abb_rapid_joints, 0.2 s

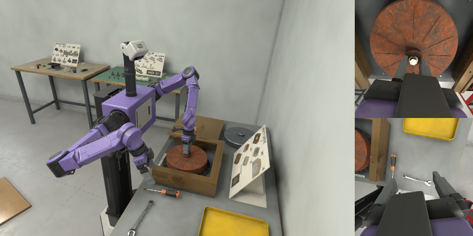R joints 126 107 83 128 -41 -118 39, 377 -408 277, 34 16 -93, 42 -91 0, 94. L joints 125 15 53 112 -45 -66 92, 403 23 113, 0 0 -100, -6 -100 0, 32. Torso joints 740. Base. Camera 716 -1067 941, -29 83 -47, 94 35 3
T_ROB_R: MoveAbsJ [126.1,107.4,82.7,128.1,-40.8,-117.9,38.7], vmax, fine, tool0;
T_ROB_R: g_MoveTo 94.0;
T_ROB_L: MoveAbsJ [124.8,14.7,53.1,111.7,-45.3,-65.9,92.0], vmax, fine, tool0;
T_ROB_L: g_MoveTo 31.8;
Set_torso [740.2];
Set_base [0.0,0.0,0.0];

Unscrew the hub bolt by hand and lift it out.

T_ROB_R: MoveAbsJ [126.0,107.5,82.6,128.3,-41.0,-117.7,38.6], vmax, fine, tool0;
T_ROB_L: MoveAbsJ [117.8,19.0,59.3,111.5,-50.1,-73.6,60.1], vmax, fine, tool0;
Set_torso [741.4];
